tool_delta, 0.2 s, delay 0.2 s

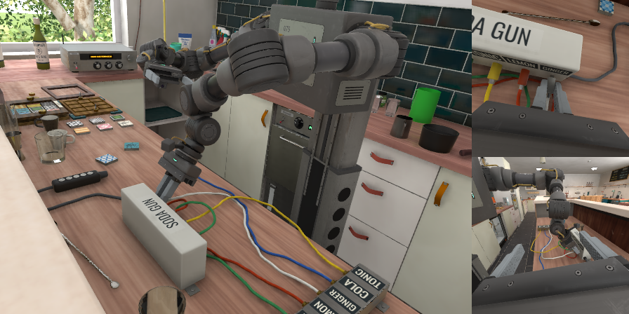R -164 249 1013, 55 7 -83, -81 -21 -55, 110. L -150 475 712, -45 81 -38, -65 0 76, 14. Camera 526, 4 43 90, 100 -9 0

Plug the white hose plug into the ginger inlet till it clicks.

R499502500500500500500 L518500514500505499486
